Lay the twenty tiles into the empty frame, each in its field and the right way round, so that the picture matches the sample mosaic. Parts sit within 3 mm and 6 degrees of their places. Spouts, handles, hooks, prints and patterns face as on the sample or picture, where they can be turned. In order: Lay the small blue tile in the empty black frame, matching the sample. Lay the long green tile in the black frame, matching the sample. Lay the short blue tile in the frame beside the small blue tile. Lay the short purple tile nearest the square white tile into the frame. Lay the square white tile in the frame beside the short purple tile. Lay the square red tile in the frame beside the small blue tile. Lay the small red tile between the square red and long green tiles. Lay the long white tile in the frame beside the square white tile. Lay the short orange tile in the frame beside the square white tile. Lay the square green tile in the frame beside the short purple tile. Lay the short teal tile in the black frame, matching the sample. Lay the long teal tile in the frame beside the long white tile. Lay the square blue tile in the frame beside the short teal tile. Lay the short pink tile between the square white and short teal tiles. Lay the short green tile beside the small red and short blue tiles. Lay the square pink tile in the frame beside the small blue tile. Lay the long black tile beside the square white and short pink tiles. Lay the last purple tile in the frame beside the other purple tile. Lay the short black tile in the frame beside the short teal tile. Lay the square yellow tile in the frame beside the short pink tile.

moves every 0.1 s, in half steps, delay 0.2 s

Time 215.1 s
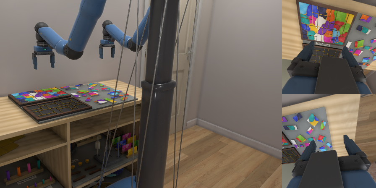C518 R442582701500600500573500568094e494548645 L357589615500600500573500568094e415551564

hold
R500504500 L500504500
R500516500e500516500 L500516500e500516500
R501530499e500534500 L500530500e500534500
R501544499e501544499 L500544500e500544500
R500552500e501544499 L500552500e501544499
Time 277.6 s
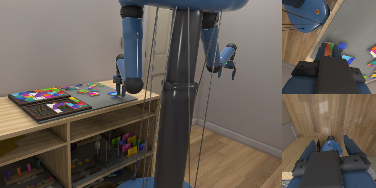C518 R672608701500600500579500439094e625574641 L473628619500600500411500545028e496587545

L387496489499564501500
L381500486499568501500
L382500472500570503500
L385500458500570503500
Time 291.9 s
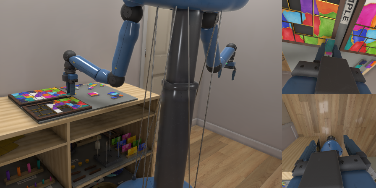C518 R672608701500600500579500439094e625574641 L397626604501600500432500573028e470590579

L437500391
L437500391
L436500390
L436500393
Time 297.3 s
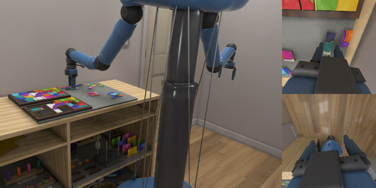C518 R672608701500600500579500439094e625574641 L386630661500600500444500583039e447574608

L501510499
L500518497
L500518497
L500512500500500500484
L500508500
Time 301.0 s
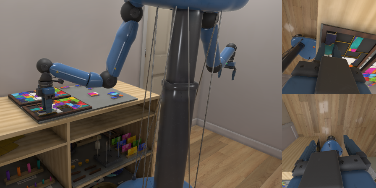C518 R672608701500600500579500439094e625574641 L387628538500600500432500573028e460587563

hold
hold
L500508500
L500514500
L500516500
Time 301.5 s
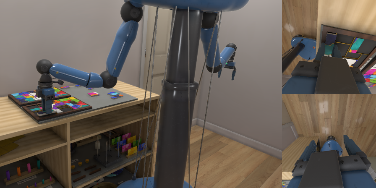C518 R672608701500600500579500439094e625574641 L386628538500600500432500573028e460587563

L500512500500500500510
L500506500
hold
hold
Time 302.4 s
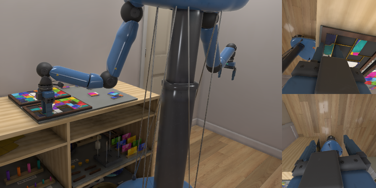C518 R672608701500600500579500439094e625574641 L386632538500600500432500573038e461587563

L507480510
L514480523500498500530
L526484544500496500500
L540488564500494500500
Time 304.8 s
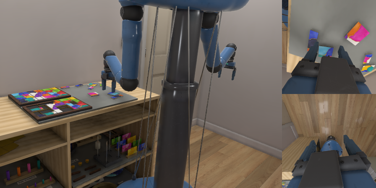C518 R672608701500600500579500439094e625574641 L455627639500600499414500551068e488592571

L511512514
L501510504
L500506500
L500502500
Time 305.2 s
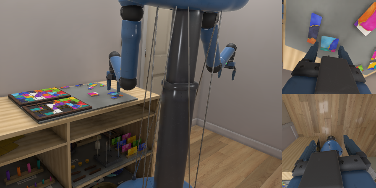C518 R672609701500600500579500439094e625574641 L461629646500600499413500549068e487592574

hold
hold
L500510500
L499518499
L499518499
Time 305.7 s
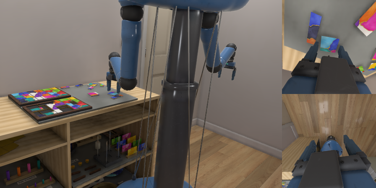C518 R672608701500600500579500439094e625574641 L461630646500600500413500549068e487592574

L500512500500500500486
L500506500
hold
hold
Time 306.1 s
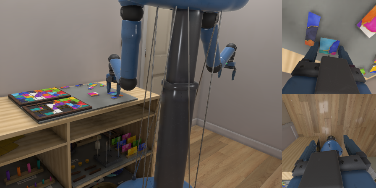C518 R672608701500600500579500439094e625574641 L461634646500600500413500549068e487592573

hold
L500490500
L499478499501500501493
L490472493501504501504
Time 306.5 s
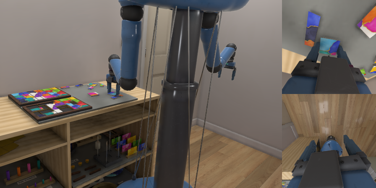C518 R672608701500600500579500439094e625574641 L461634646500600500413501549060e487592573

L481472483500510500500
L461476465500520500500
L442482451500532500500
L423488435500540500500
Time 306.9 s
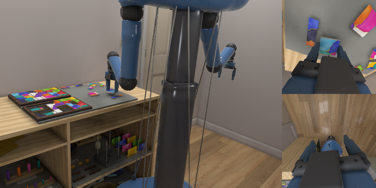C518 R672609701500600500579500439094e625574641 L458628644500600500416500554060e487592573

L409492426499546501500
L405496422499550501500
L405498419499552501500
L405500419499552501500
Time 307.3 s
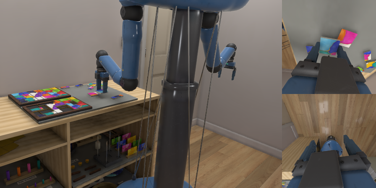C518 R672608701500600500579500439094e625574641 L440626629501600501437500578060e489592570

L404500420499550501500
L402498422499550501500
L404498420499550501500
L404500420499550501500
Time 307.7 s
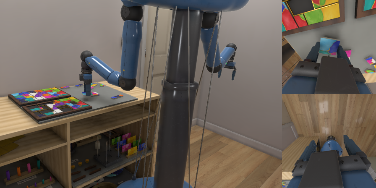C518 R672609701500600500579500439094e625574641 L420626612501600501471500596060e486592573

L404500420499550501500
L404498420499552501500
L404498420499552501500
L404498420500550503500
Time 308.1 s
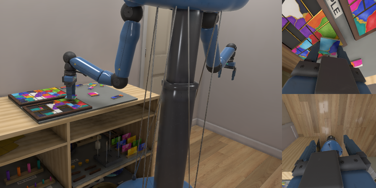C518 R672608701500600500579500439094e625574641 L399626595501600501508499600060e475591576

L402498422500550503500
L402498422499550501500
L405500422499550501500
L416500431499544501500
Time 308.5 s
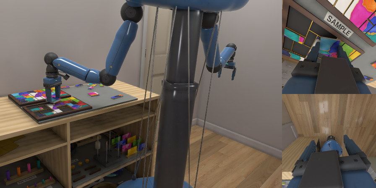C518 R672608701500600500579500439094e625574641 L378626577500600501545499589060e458587574

L432500444499536501500
L451502461499526501500
L469504477500516503500
L486506491
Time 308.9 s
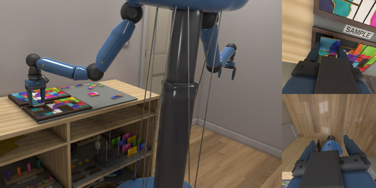C518 R672608701500600500579500439094e625574641 L362627563501600500570499572060e442580569

L496506499
L499504501500500500500
hold
L500498500
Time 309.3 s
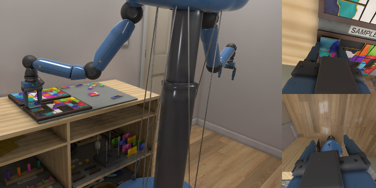C518 R672608701500600500579500439094e625574641 L359629561500600500573500568060e439578568

hold
hold
L500506500
L500512500
L500514500
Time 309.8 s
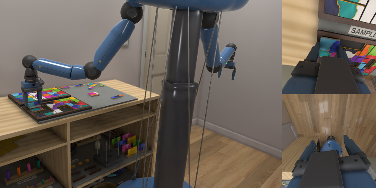C518 R672608701500600500579500439094e625574641 L359629562500600500573500568060e439578568

L500512500500502500510
L500506500
L500502500500500500500
hold
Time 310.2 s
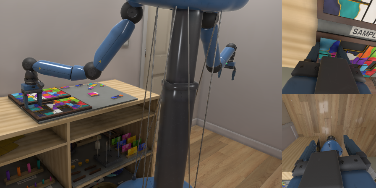C518 R672608701500600500579500439094e625574641 L359632562500600500574500568060e439578568

L500500500
hold
hold
L501492499
L501484501
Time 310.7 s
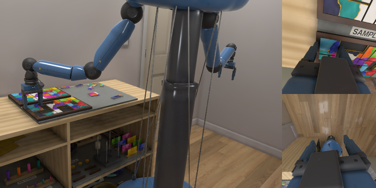C518 R672608701500600500579500439094e625574641 L359632562500600500574500568070e439578568

L505480511500498500500
L512480524500496500500
L526484547500492500500
L538486571500488500500
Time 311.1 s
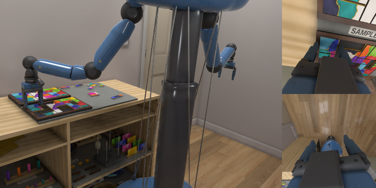C518 R672608701500600500579500439094e625574641 L360629563500600500573500568070e439578568

L549490594500484500500
L557494609500482500500
L560498614501482499500
L562500616501482499500
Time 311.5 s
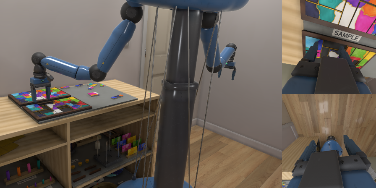C518 R672608701500600500579500439094e625574641 L367626577499600500567500574070e446582574

L560502614501482499500
L560502614500482500500
L560500614500480500500
L560500614501480499500
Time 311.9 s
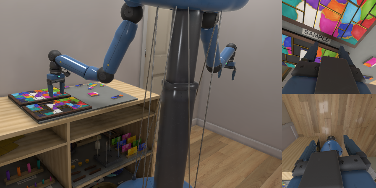C518 R672608701500600500579500439094e625574641 L381626602500600500556500583070e456586581

L559500616501482499500
L560500617501482499500
L559500616501482499500
L559500616501482499500
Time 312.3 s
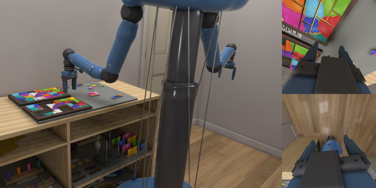C518 R672608701500600500579500439094e625574641 L394626628500600499543501590070e461586588

L560502614501480499500
L559504613503480500500
L552506603501484501500
L542508584500488500500
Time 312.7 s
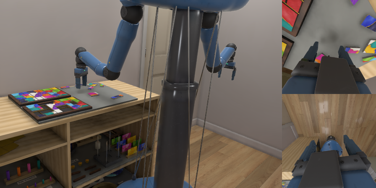C518 R672608701500600500579500439094e625574641 L407626653500600499530501595070e462584598

L529508556501492499500
L516510534503494500500
L507512516
L501510504
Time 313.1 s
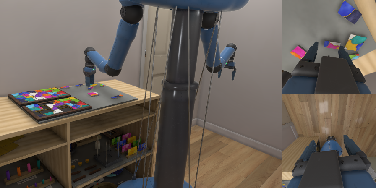C518 R672609701500600500579500439094e625574641 L417628671500600499520501598070e463581607

hold
L499502499
hold
hold
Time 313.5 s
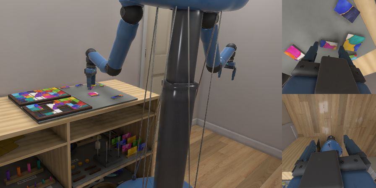C518 R672608701500600500579500439094e625574641 L418630673500600500519500598070e463581608

L500508500
L500516500
L501518499
L501514499500500500484
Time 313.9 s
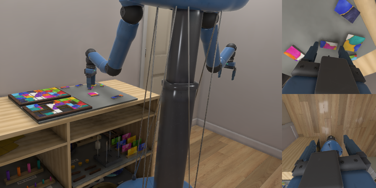C518 R672608701500600500579500439094e625574641 L418631673500600500519500598070e463581607

hold
hold
hold
hold
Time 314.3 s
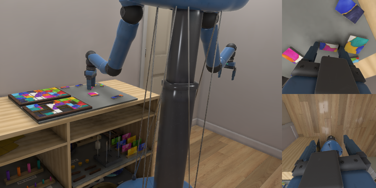C518 R672608701500600500579500439094e625574641 L418634673500600500519500598068e463581607

hold
L499498499500500500493
L499490499500500500504
L499478499
L496472490500506500500
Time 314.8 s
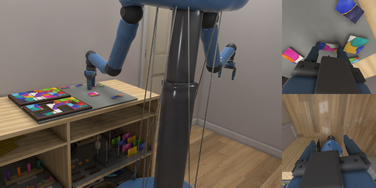C518 R672608701500600500579500439094e625574641 L418634673500600500519500598059e463581607

L491472476500514500500
L481478452499528499500
L472482430499540499500
L462486409500552500500
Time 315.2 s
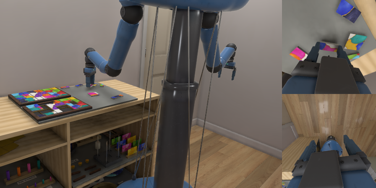C518 R672609701500600500579500439094e625574641 L416628669500600500527500596059e463582606

L457494392500562500500
L455498387500564500500
L454498386499564501500
L454500389499566501500
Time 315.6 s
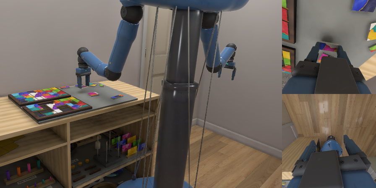C518 R672608701500600500579500439094e625574641 L408626648500600501563499577059e464585596

L454500389499566501500
L454500386499566501500
L454500386497566500500
L453500387497566500500
